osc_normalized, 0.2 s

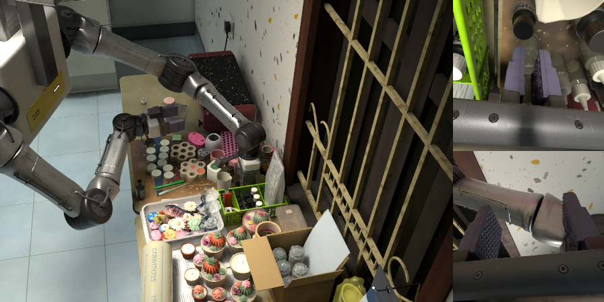R 384 244 203, 85 53 0, -53 85 0, 67. L 634 174 58, 0 0 -100, -40 91 0, 11. Base. Camera 792 -1059 1279, -14 73 -67, 98 21 3

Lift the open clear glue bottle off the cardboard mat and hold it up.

[0.000, 0.000, 0.000, 0.000, 0.000, 0.000, -0.42, 0.001, 0.004, 0.147, 0.000, 0.000, 0.000, 0.99, 0.000, 0.000, 0.000]
